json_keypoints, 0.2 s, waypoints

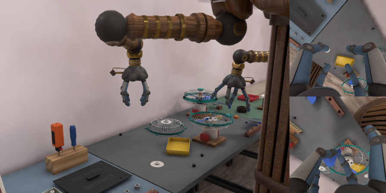R 464 -170 219, 14 6 -99, -38 93 0, 7, tips 0 -13 178, 116 0 177, 0 13 178, -116 0 177. L 499 438 298, -1 0 -100, 93 36 -1, 82, tips 0 51 178, 51 0 178, 0 -51 178, -51 0 178. Base. Camera -731 1031 653, 86 -45 -24, -47 -89 0
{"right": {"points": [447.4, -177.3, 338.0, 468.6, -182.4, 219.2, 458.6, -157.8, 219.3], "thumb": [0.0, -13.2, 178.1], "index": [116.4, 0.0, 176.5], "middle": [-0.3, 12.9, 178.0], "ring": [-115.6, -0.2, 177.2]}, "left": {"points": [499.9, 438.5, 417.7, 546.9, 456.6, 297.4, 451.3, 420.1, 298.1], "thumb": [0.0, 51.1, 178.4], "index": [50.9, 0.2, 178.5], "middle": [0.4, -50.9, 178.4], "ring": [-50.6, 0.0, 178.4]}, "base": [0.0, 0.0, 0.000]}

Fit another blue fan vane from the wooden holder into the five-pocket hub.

{"right": {"points": [456.5, -118.3, 367.0, 472.9, -122.8, 247.8, 466.1, -104.0, 247.8], "thumb": [0.0, -5.3, 173.5], "index": [115.9, 0.0, 176.8], "middle": [-0.3, -0.3, 170.6], "ring": [-115.5, -0.2, 177.3]}, "left": {"points": [499.7, 439.0, 417.6, 546.6, 457.5, 297.3, 451.8, 419.7, 297.9], "thumb": [0.0, 50.2, 178.4], "index": [51.8, 0.2, 178.4], "middle": [0.4, -50.7, 178.4], "ring": [-50.2, 0.0, 178.4]}, "base": [0.4, -0.6, 0.000]}
